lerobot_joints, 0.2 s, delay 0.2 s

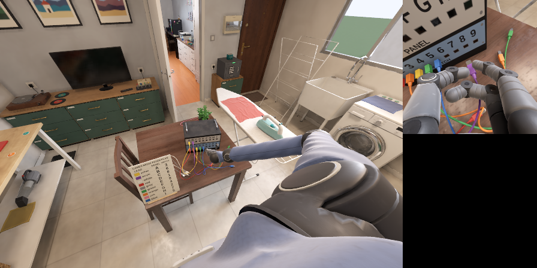R joints 26 63 -70 104 2 -64 -145, 702 -532 818, 60 -40 -69, -73 -63 -27, 0, tips 0 -12 167, 15 14 177, -15 -25 119. Torso joints 916. Base. Camera 124 -54 1737, 61 -39 -69, -54 -84 0
{"j1.pos": 26.3, "j2.pos": 63.1, "j3.pos": -69.7, "j4.pos": 104.1, "j5.pos": 1.6, "j6.pos": -63.8, "j7.pos": -144.8, "grip.pos": 0, "thumb_x.pos": 0.0, "thumb_y.pos": -12.2, "thumb_z.pos": 166.7, "index_x.pos": 15.2, "index_y.pos": 13.6, "index_z.pos": 176.7, "middle_x.pos": -15.2, "middle_y.pos": -25.3, "middle_z.pos": 118.9, "t1.pos": 916.4, "forward.pos": 0.0, "left.pos": 0.0, "turn_left.pos": 0.0}

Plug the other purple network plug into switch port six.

{"j1.pos": 27.6, "j2.pos": 62.6, "j3.pos": -67.8, "j4.pos": 102.6, "j5.pos": -3.6, "j6.pos": -55.5, "j7.pos": -144.3, "grip.pos": 0, "thumb_x.pos": 0.0, "thumb_y.pos": -2.9, "thumb_z.pos": 161.7, "index_x.pos": 14.2, "index_y.pos": -1.1, "index_z.pos": 170.6, "middle_x.pos": -15.2, "middle_y.pos": -25.3, "middle_z.pos": 118.7, "t1.pos": 916.3, "forward.pos": 0.0, "left.pos": 0.0, "turn_left.pos": 0.0}
